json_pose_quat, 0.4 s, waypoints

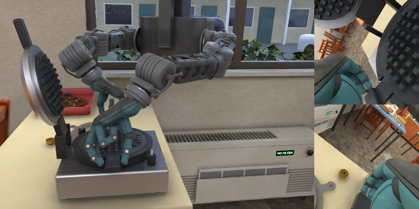R 608 69 957, 6 4 -100, -57 82 0, 37, tips 16 20 124, 25 72 125, 6 72 126, -10 43 56. L 827 218 960, 35 24 -91, -57 82 0, 36, tips 15 -19 125, 23 -71 126, 6 -70 125, -10 -43 56. Base. Camera 1284 560 1261, -85 -43 -29, -46 89 2
{"right": {"position": [0.608, 0.069, 0.957], "rotation": [0.036, -0.299, 0.953, 0.009], "gripper": 0.037, "thumb": [0.016, 0.020, 0.124], "index": [0.025, 0.072, 0.125], "middle": [0.006, 0.072, 0.126], "ring": [-0.010, 0.043, 0.056]}, "left": {"position": [0.827, 0.218, 0.960], "rotation": [0.208, -0.291, 0.932, 0.064], "gripper": 0.036, "thumb": [0.015, -0.019, 0.125], "index": [0.023, -0.071, 0.126], "middle": [0.006, -0.070, 0.125], "ring": [-0.010, -0.043, 0.056]}, "base": [0.000, 0.000, 0.000]}

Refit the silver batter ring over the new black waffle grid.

{"right": {"position": [0.605, 0.064, 0.986], "rotation": [0.034, -0.267, 0.963, 0.007], "index": [0.024, 0.072, 0.125], "ring": [-0.010, 0.041, 0.062]}, "left": {"position": [0.827, 0.217, 0.984], "rotation": [0.198, -0.324, 0.923, 0.069], "gripper": 0.037, "thumb": [0.015, -0.020, 0.125], "index": [0.023, -0.072, 0.126], "middle": [0.006, -0.072, 0.125], "ring": [-0.010, -0.041, 0.062]}}
